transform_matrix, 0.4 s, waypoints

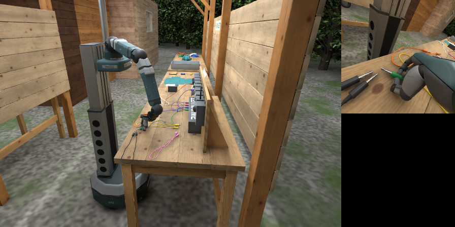R 313 -271 836, -27 -13 -95, -44 90 0, 2, tips 18 34 106, 19 58 108, 7 44 64. Base. Camera 622 -1512 1509, -8 92 -39, 100 9 1
matrix: -0.858 -0.436 -0.272 0.313 -0.417 0.900 -0.128 -0.271 0.300 0.004 -0.954 0.836; gripper: 0.002; thumb: 0.018 0.034 0.106; index: 0.019 0.058 0.108; middle: 0.007 0.044 0.064
base: 0.000 0.000 0.000

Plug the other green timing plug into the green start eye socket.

matrix: -0.816 -0.199 -0.543 0.309 -0.161 0.980 -0.116 -0.271 0.555 -0.007 -0.832 0.835; gripper: 0.000; thumb: 0.018 0.036 0.105; index: 0.019 0.053 0.105; middle: 0.007 0.045 0.063
